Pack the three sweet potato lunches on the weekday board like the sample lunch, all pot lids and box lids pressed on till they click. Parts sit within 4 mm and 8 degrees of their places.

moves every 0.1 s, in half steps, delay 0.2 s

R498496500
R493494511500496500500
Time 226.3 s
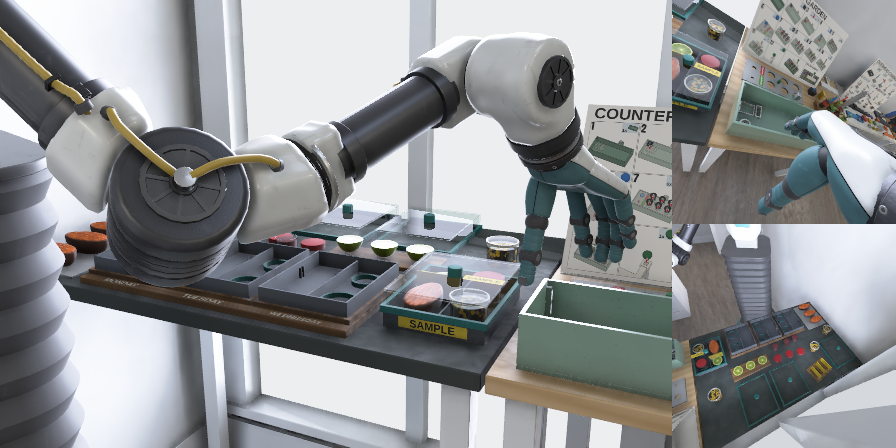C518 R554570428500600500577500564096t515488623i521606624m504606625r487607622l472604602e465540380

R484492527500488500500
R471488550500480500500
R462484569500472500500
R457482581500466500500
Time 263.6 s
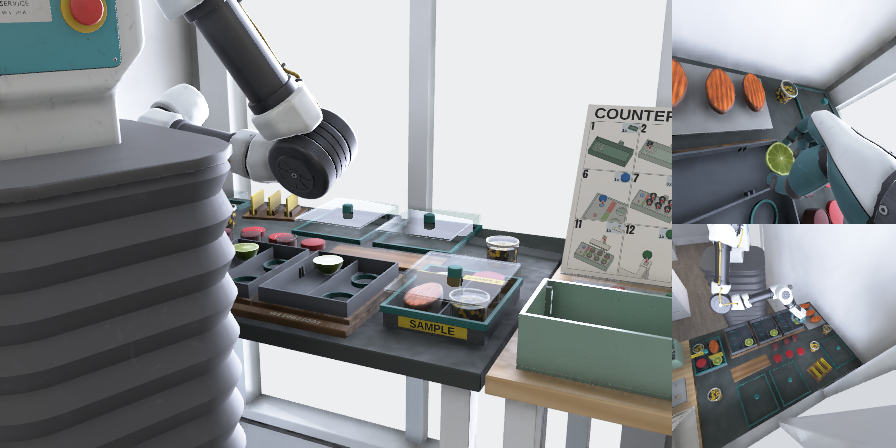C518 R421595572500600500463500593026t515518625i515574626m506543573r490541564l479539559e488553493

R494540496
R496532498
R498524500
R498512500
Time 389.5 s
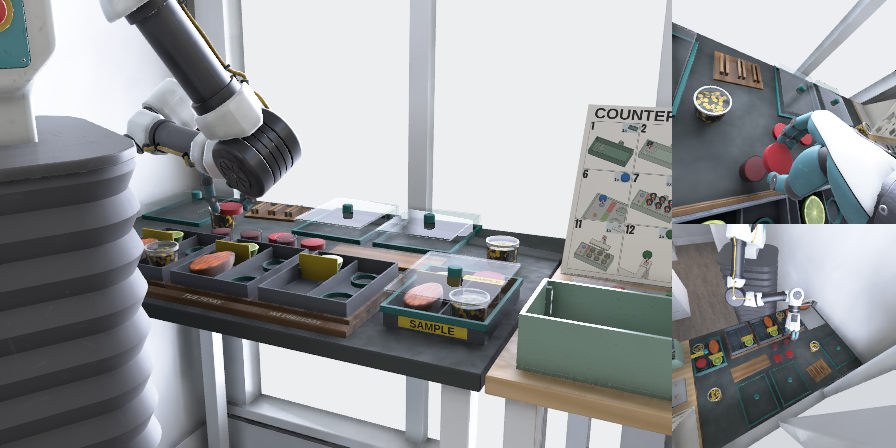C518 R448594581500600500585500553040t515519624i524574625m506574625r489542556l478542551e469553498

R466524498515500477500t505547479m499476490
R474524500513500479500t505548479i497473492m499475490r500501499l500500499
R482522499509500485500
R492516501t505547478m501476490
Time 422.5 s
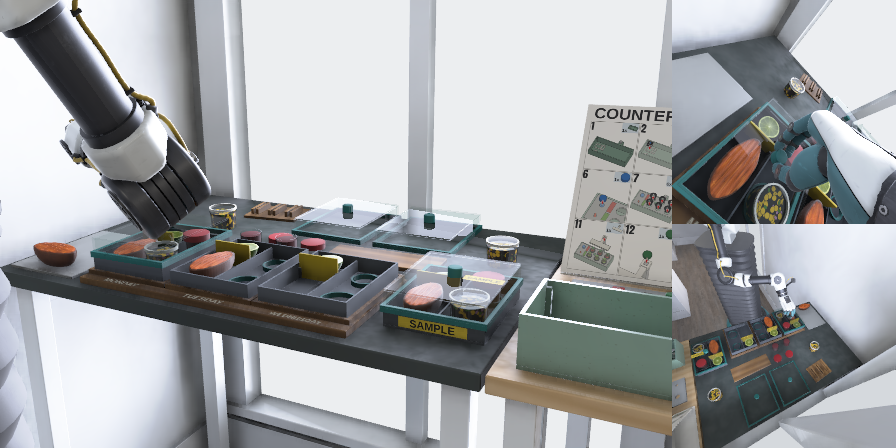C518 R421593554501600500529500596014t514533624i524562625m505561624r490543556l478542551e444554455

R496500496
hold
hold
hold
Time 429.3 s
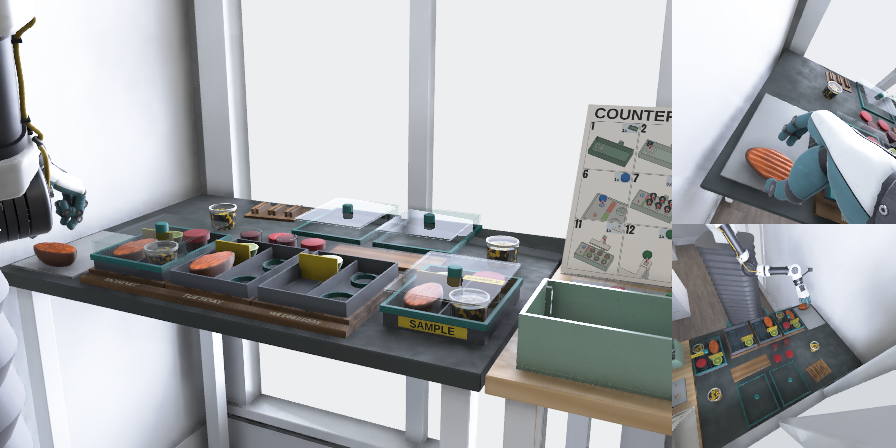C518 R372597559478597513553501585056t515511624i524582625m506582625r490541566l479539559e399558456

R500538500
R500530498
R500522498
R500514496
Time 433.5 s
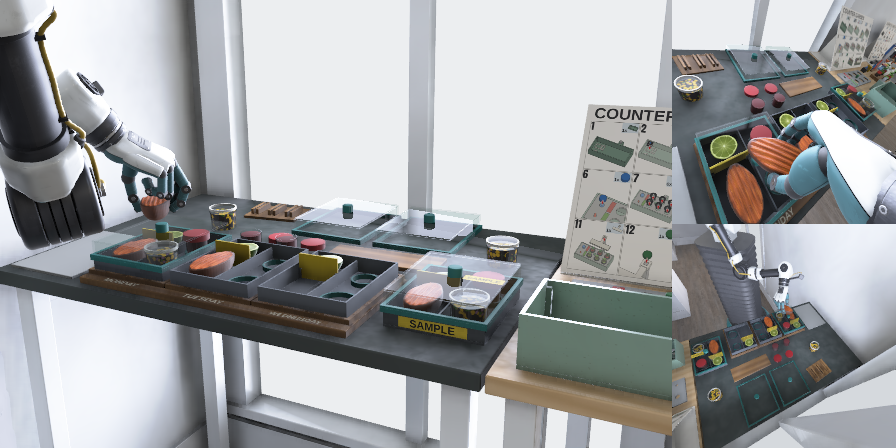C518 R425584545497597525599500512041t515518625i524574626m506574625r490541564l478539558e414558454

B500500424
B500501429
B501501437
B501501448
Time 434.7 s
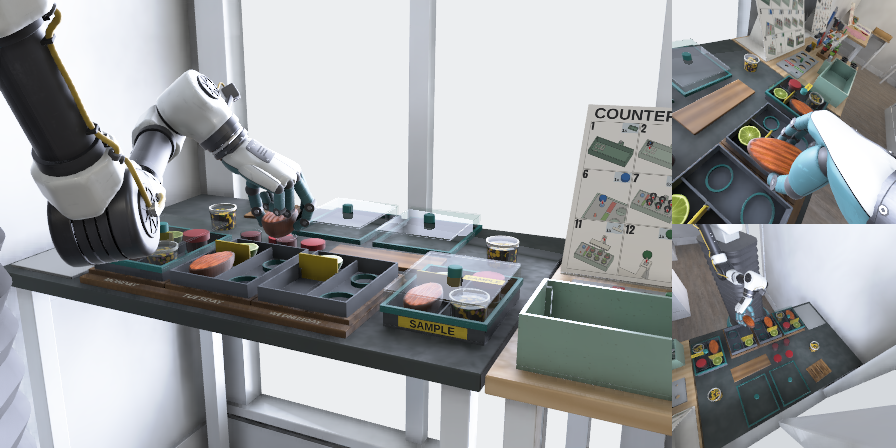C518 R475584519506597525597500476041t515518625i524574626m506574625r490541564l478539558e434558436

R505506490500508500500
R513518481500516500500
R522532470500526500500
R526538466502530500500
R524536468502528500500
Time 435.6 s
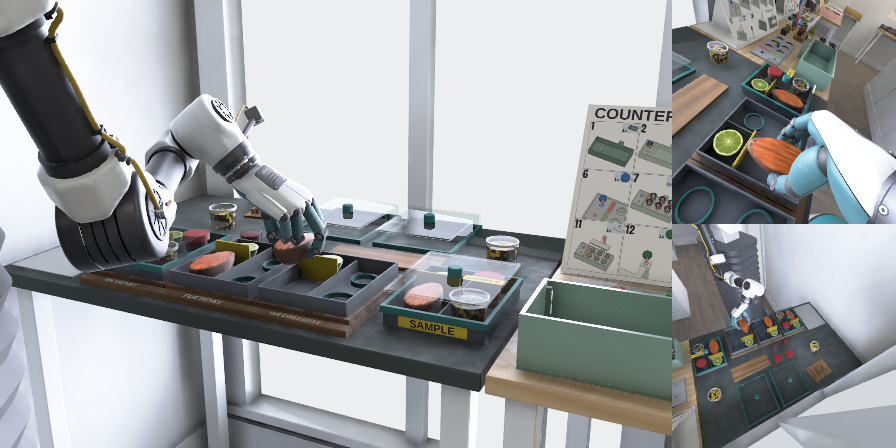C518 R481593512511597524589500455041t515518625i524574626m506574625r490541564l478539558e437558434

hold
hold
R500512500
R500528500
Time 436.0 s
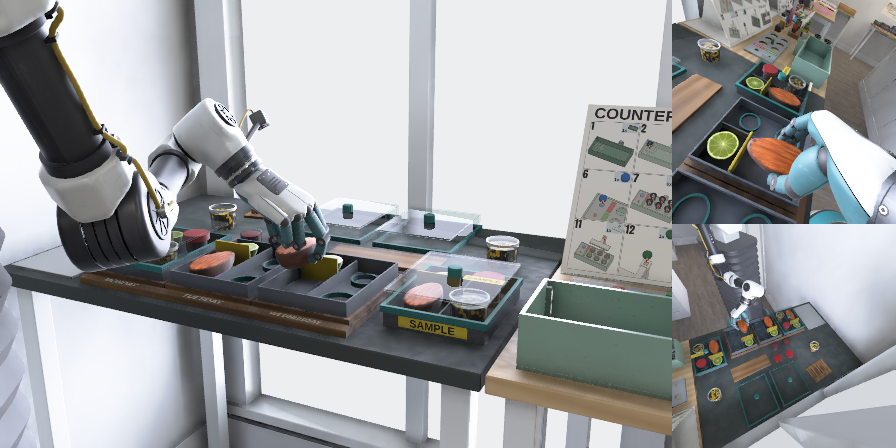C518 R482594511512597523588500453041t515518625i524574626m506574625r490541564l478539558e437558434

R500538500
R500536500
R498528498
R498522498
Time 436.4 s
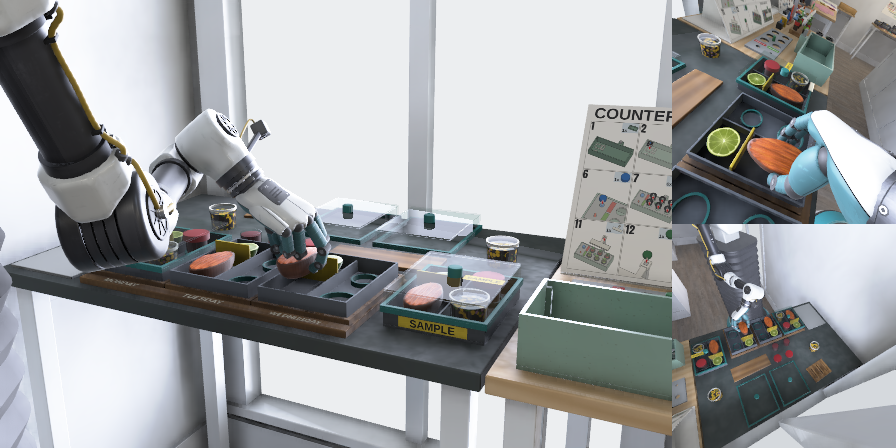C518 R482599512512597523588500453041t515518625i524574626m506574625r490541564l478539558e437559434

R498510498
hold
hold
R498496498
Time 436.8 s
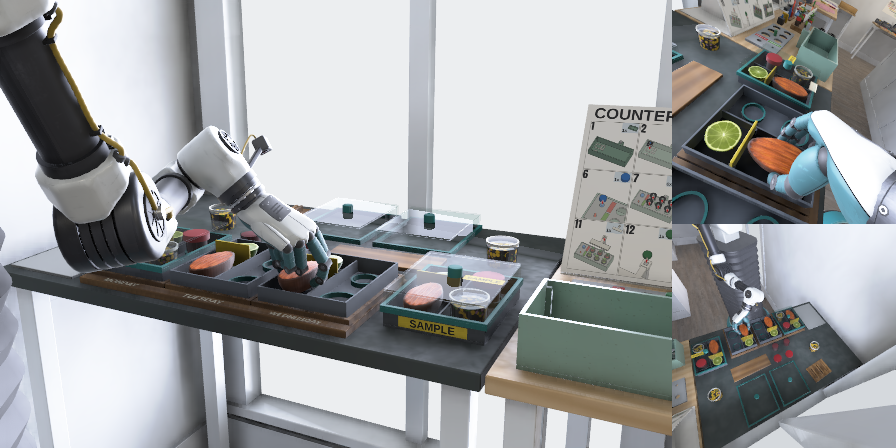C518 R482604512512597523588500453041t515519625i524574626m506574625r490541564l478539558e436559434

R500494498t500500499i500501500m500501501l501500501
R500492496t500497500i500503500m500504501r500499501
R500488498t500495500i500505500m500506500l500500501
R498488498t500495500i500504500m500506500r500500501
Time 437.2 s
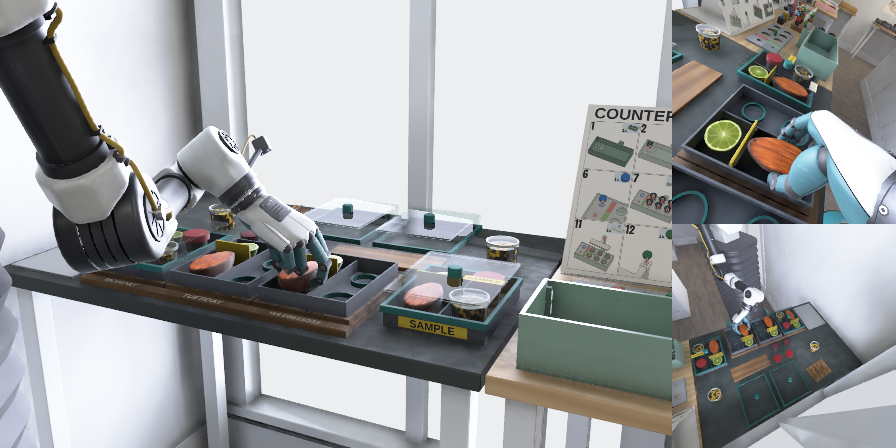C518 R482604512512597523588500453041t515519625i524574626m506574625r490541564l478539558e436559434

R496488500t500494500m500507500
R492492501
R490494503t500496500m500501500
Rm500499500
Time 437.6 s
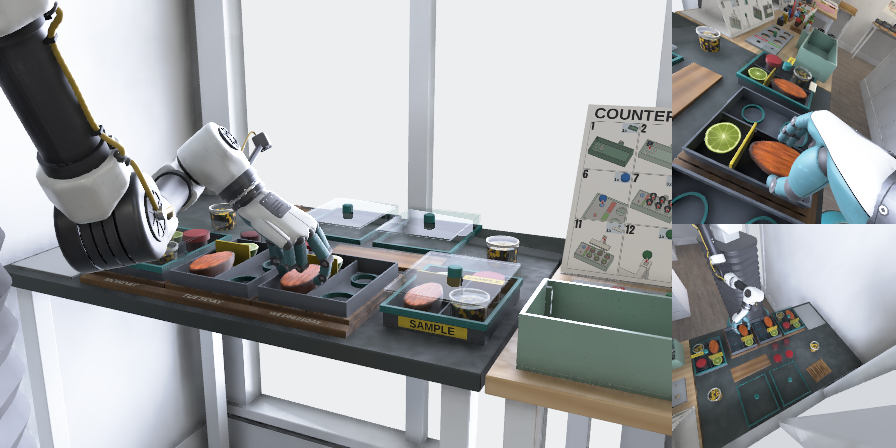C518 R483602512512597523588500453049t515515624i524580626m506580625r490540566l478539559e436559434

Rt500495500
Rt500494500
hold
Rt500493500
R498498498t500499501i500499500m500499500
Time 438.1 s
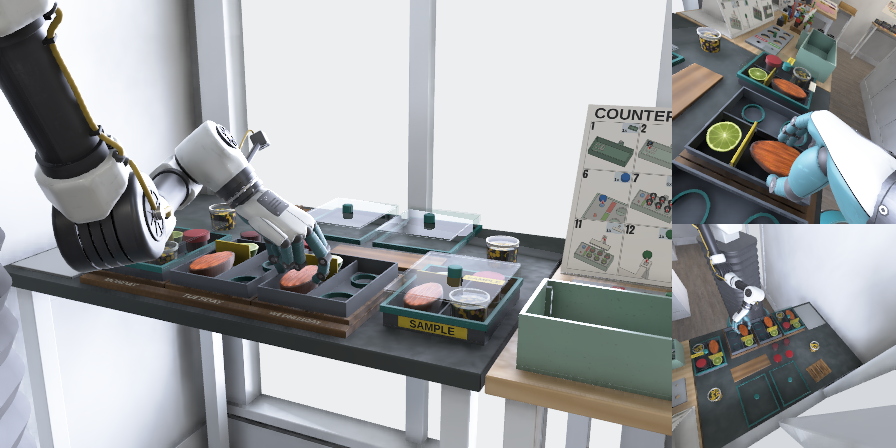C518 R482602512512597523588500453050t515516624i524580626m506581625r490540566l478539559e436559434

R502500494t500503500i500498500m500498500r500500499l501500499
R503502492r500500497l501500498
Rt500503500i500498500m500498500l500500497
Rt500503500i500498500m500498500r500500498
Ri500498500r500501498
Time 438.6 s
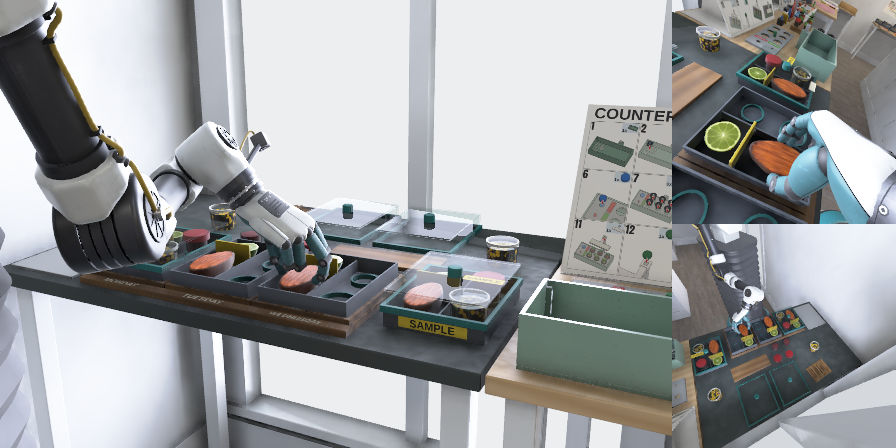C518 R482602511512597523588500453046t515518624i524578626m506579625r490540564l479539558e436559434

R498496500500504500500t500503500i500498500m500498500
R496496500500508500500i500498500m500498500
R496496502500512500500t500503500i500498500m500497500
R496496502500512498500
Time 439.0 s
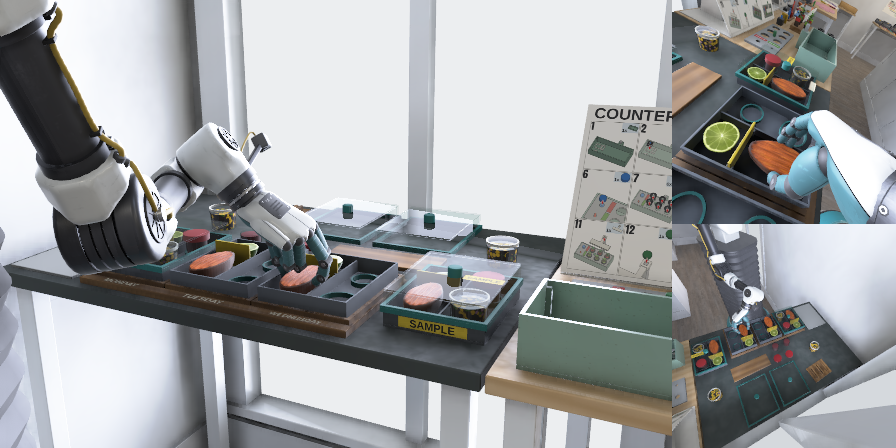C518 R482602511512597523588500452043t516520624i524576626m506578625r490541562l478539556e436559434

R496496502500510500500i500498500
R496496500500506500500r500500501
Rl501500501
Rr500499502
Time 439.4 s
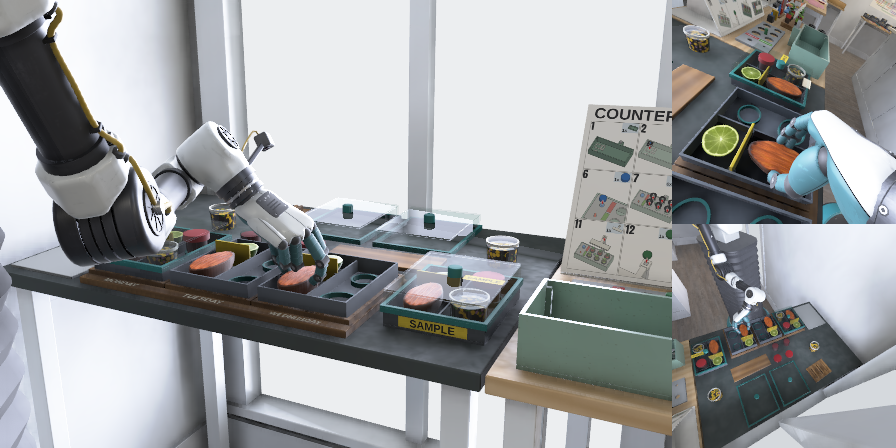C518 R482602512514597522584500446040t516521624i524575626m506576626r490541562l478539556e435558437

hold
Rt499501500l500500501
R498496498t499499500i500501500m500500499l500500501
Rt500495500i500504500m500503500r500500502l500500502
Rt500493500i500506500m500505500
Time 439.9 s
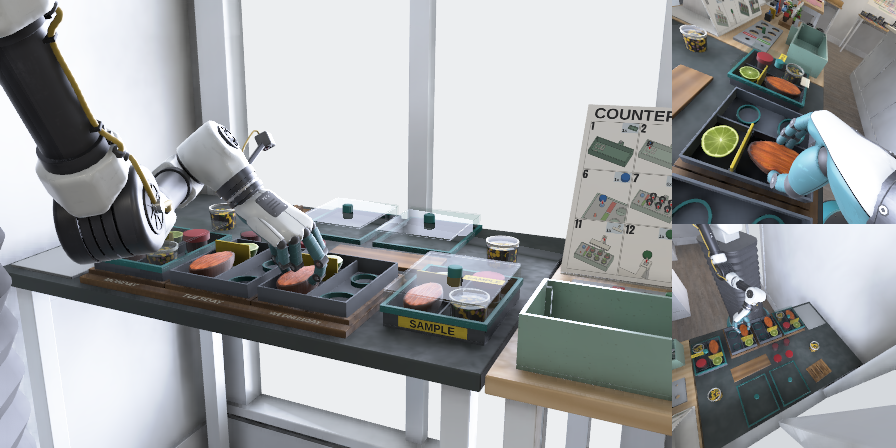C518 R482602512514597522583500445040t515520625i524574626m506576626r491540564l479539557e435557437

hold
Rt500496500l500500501
Rt500495500i500501500
hold
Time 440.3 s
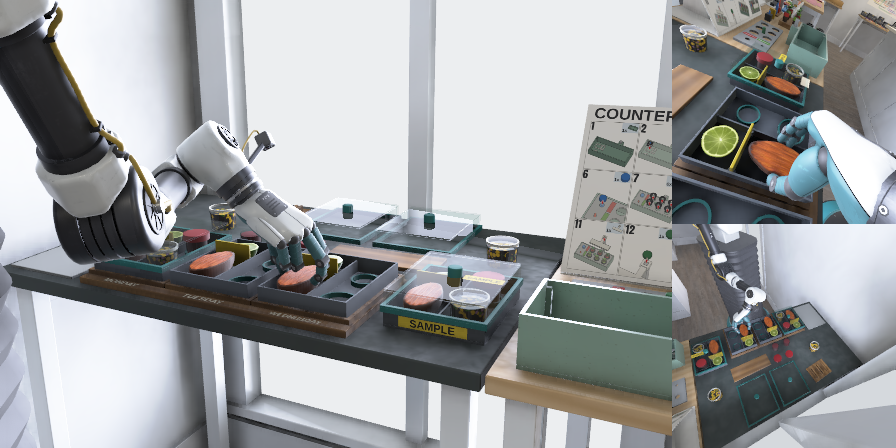C518 R482602512514597522583500445049t515516625i524579626m506580625r491540565l479539559e435557437

Rt500494500
hold
Rt499494500
Rt499493500
R496494498
Rt499493500
Rt499493500
Rt499493500
hold
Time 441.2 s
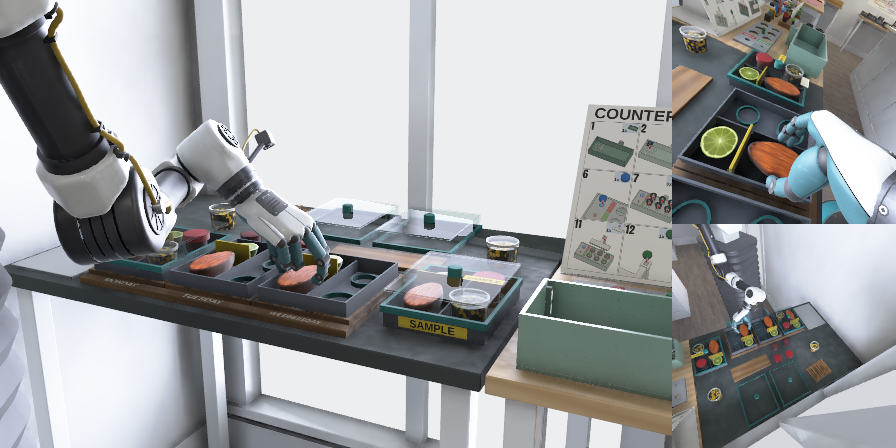C518 R482602512514597522583500445052t515514624i524580626m506581625r491540566l479539560e435558437

hold
R496492500t499488500i500504500m500503500
R496488500500498500500
R496484498498490500500
R498486494498480500500t500502500m500501500
R499488492496470502500t501506500
R500490494496464502500
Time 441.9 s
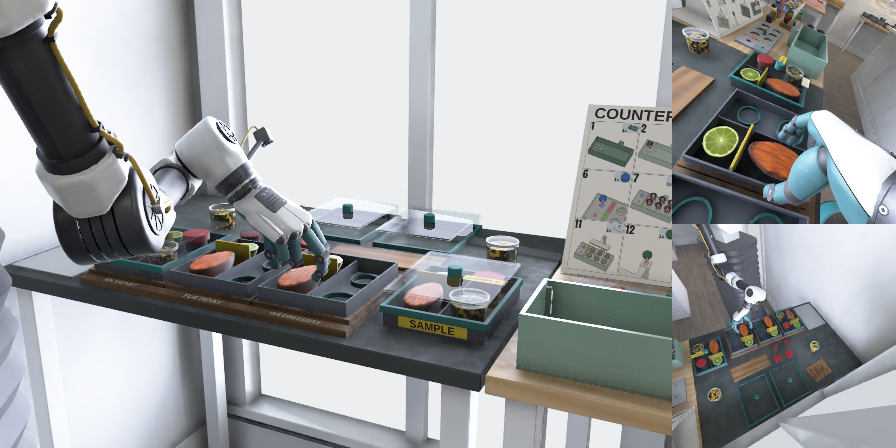C518 R481600512514597522585500447066t514503624i524584626m506584625r491540566l479539560e435558436

R498492496496460502500
R498492496496458500500
R498492496496458500500t500501500
R498492498496458500500
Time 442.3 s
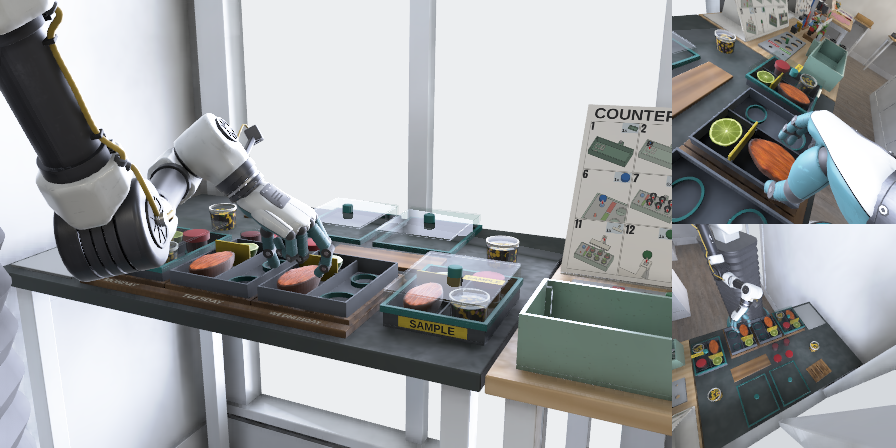C518 R481599511507597522594500467061t515508624i524584626m506584625r491540566l479539560e438560430

R498492498496458500500
R500492498496456500500
R500492496496458500500
R498492496496458498500
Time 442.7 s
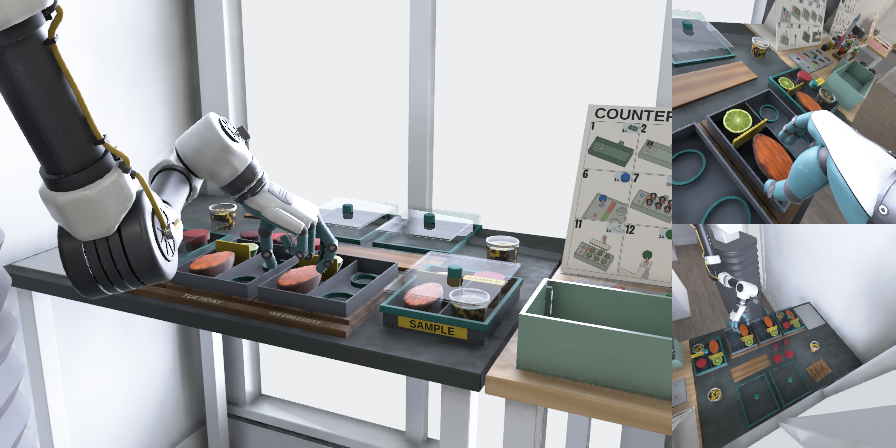C518 R481598511502598520600500491060t515509624i524584626m506584625r491540566l479539560e441562423

R498492498496458498500
R496492498494458498500
R498492498496458498500
R498492498496458498500
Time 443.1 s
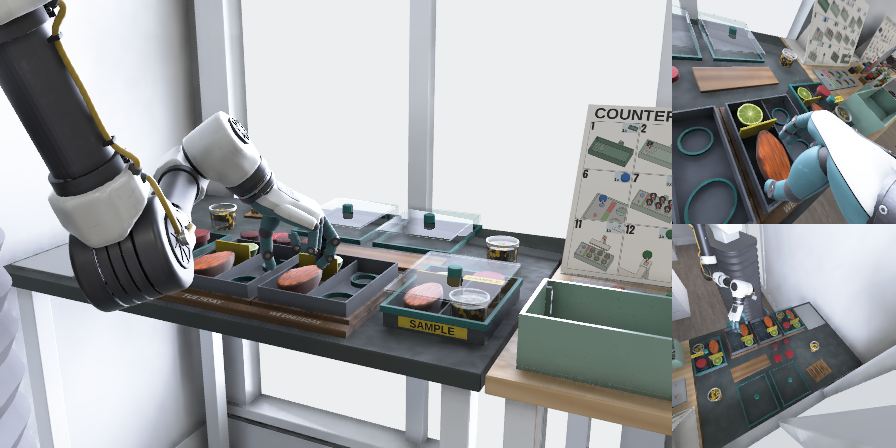C518 R481597510496599516597500523060t515509624i524584626m506584625r491540566l479539560e446562417

R498494498496458498500
R498492498496458498500
R496494498496458496500
R498492498496458496500
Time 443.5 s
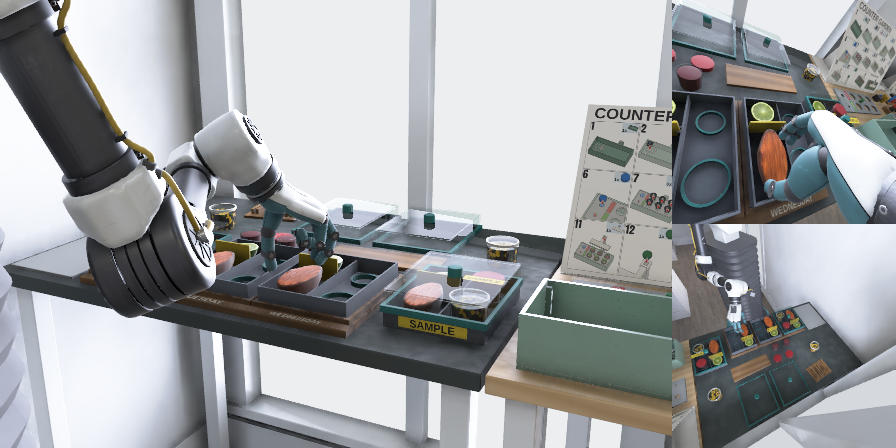C518 R481597510494599512589500546060t515509624i524584626m506584625r491540566l479539560e452561412

R496492498496458496500
R496492498498458496500
R496492498498458496500
R498494498498458496500
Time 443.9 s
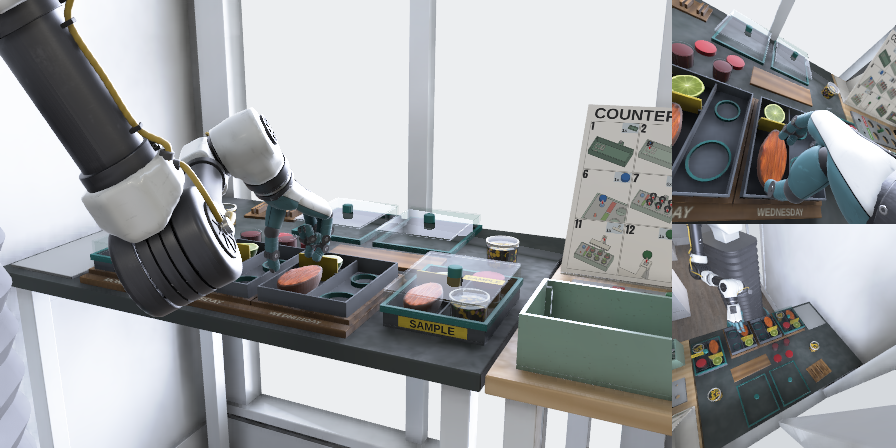C518 R480596509493600506570500571060t515509624i524584626m506584625r491540566l479539560e459558408

R496492498498458496500
R496492498498458496500
R496492498498458496500
R498492498500458496500
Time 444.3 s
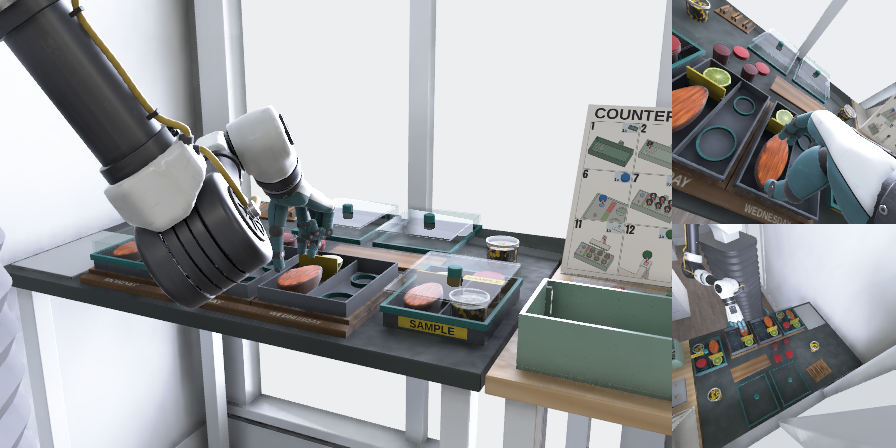C518 R480595509495600503548500588060t515509624i524584626m506584625r491540566l479539560e466555405

R496494496500458496500
R496494496500458496500
R496492498500458496500
R496492498500462496500
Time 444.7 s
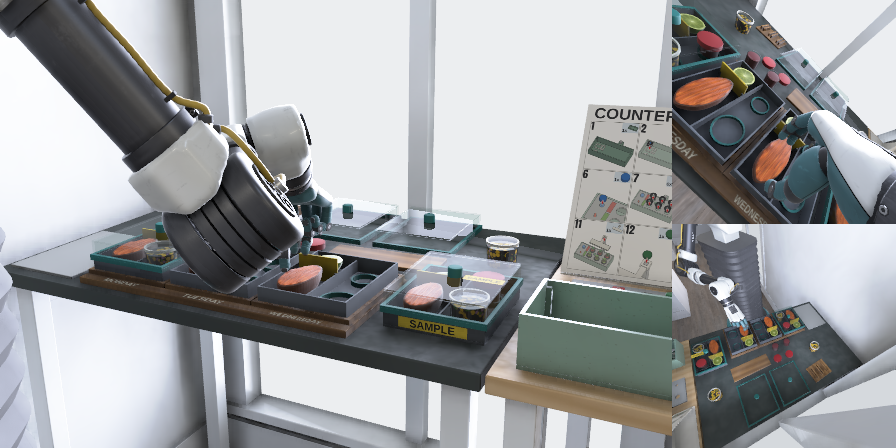C518 R480594508497600501525500597060t515509624i524584626m506584625r491540566l479539560e473550404

R498494498500474496500
hold
R498496500
hold
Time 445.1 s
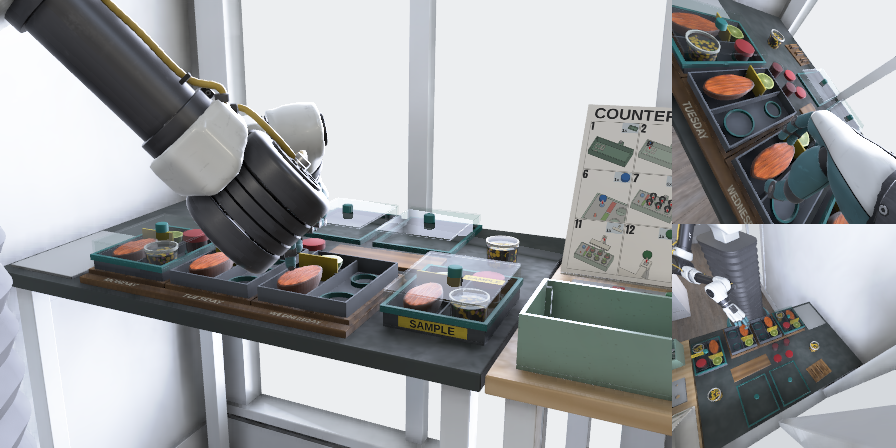C518 R479593508500600500497500600060t515509624i524584626m506584625r491540566l479539560e478546404

hold
B501497502
B506490508
B512479518
B519468528
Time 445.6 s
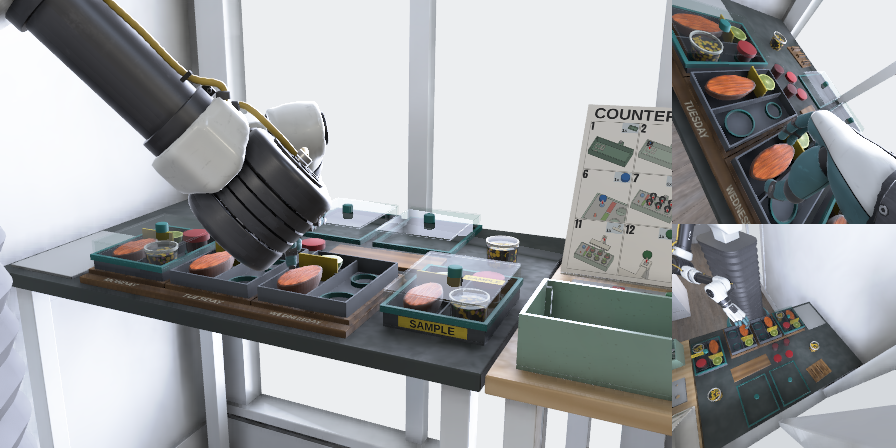C518 R479593509500600501496500600060t515509624i524584626m506584625r491540566l479539560e478546404

B525458536
B531450542
B533445546
B535443549
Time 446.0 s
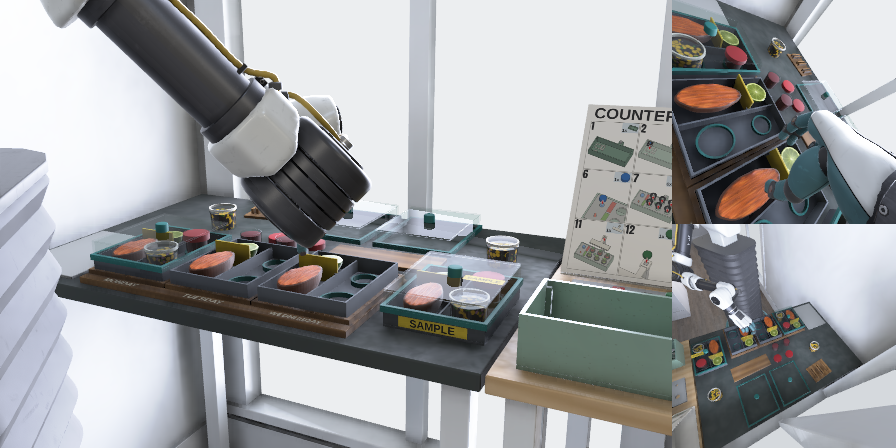C518 R483593526500600501487499599060t515509624i524584626m506584625r491540566l479539560e489546419

B535443549
B534446547
B531450543
B527456538
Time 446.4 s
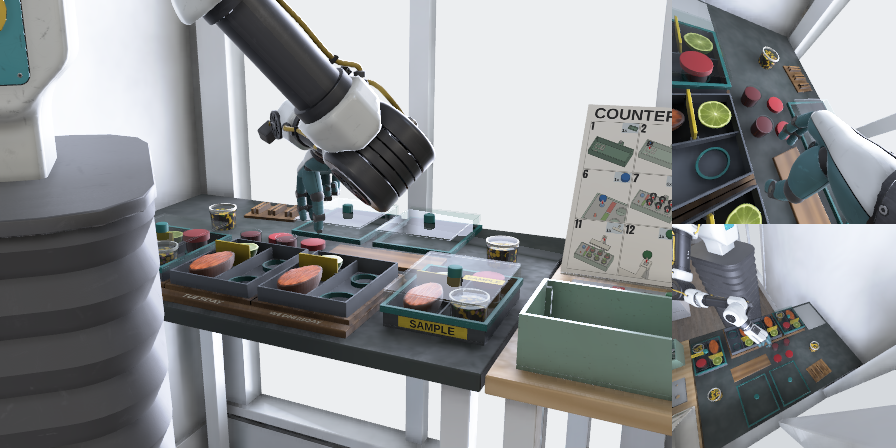C518 R487594556500600500474500596060t515509624i524584626m506584625r491540566l479539560e507546450

B521465530
B514476522
B507487511
hold
